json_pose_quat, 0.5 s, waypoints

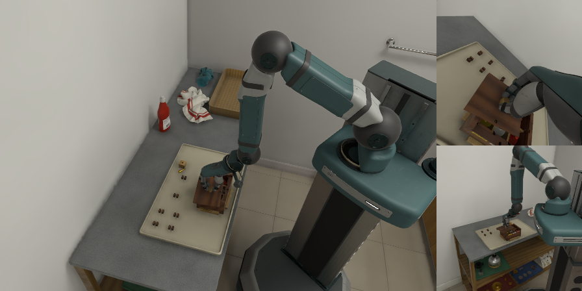R 300 -354 110, 0 0 -100, 53 -85 0, 10, tips 15 33 124, 21 59 126, 4 58 125. Base. Camera 810 160 1047, -51 -49 -70, -74 67 6
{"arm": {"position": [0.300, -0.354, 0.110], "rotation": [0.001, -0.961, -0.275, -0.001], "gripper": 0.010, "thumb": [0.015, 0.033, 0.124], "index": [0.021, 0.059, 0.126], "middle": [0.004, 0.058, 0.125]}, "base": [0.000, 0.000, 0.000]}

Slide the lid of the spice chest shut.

{"arm": {"position": [0.293, -0.349, 0.120], "rotation": [0.001, -0.962, -0.274, 0.000], "gripper": 0.000, "thumb": [0.018, 0.055, 0.116], "index": [0.021, 0.044, 0.120], "middle": [0.004, 0.052, 0.122]}, "base": [0.000, 0.000, 0.001]}
